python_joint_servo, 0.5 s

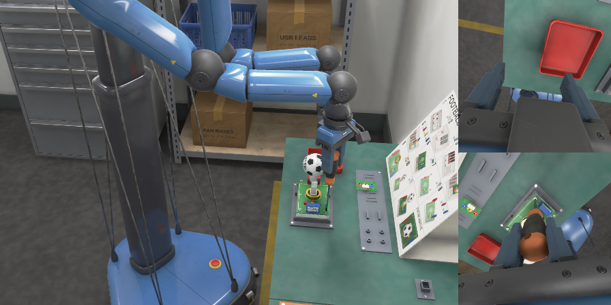R joints -38 45 46 0 -91 -141, 550 152 207, 0 0 -100, -2 -100 0, 33. L joints 36 -5 103 0 -98 0, 341 408 115, 0 0 -100, 59 -81 0, 82. Torso joints 832. Base. Camera 1123 -775 1045, -57 56 -60, 72 70 -3
right.servo_j([-0.663, 0.780, 0.798, 0.001, -1.584, -2.460])
right.gripper.move(0.033)
left.servo_j([0.632, -0.088, 1.793, -0.003, -1.703, -0.001])
left.gripper.move(0.082)
torso.move(0.832)
base.move(0.000, 0.000, 0.000)

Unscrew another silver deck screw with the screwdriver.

right.servo_j([-0.662, 0.764, 0.854, 0.000, -1.619, -2.113])
right.gripper.move(0.000)
left.servo_j([0.633, -0.090, 1.797, -0.003, -1.704, -0.001])
